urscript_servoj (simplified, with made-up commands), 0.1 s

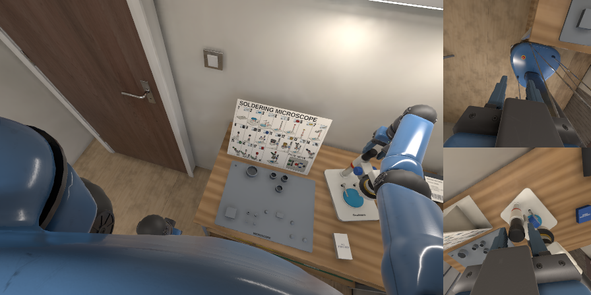R joints 21 51 39 0 -90 -6, 661 -442 236, 0 0 -100, -26 -96 0, 44. L joints 9 -52 136 0 -80 -9, 138 223 148, 5 0 -100, 0 -100 0, 42. Torso joints 831. Base. Camera 95 20 941, 49 15 -86, 30 -95 0
right: servoj([0.3700, 0.8885, 0.6873, -0.0020, -1.5729, -0.1020])
right: rq_move(135)
left: servoj([0.1572, -0.9147, 2.3690, 0.0072, -1.4033, -0.1617])
left: rq_move(141)
set_torso([0.831])
set_base([0.000, 0.000, 0.0000])

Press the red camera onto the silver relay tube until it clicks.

right: servoj([0.3711, 0.8375, 0.8201, -0.0023, -1.6543, -0.1037])
left: servoj([0.1587, -0.9162, 2.3695, 0.0073, -1.4018, -0.1632])
set_base([0.000, 0.000, 0.0002])
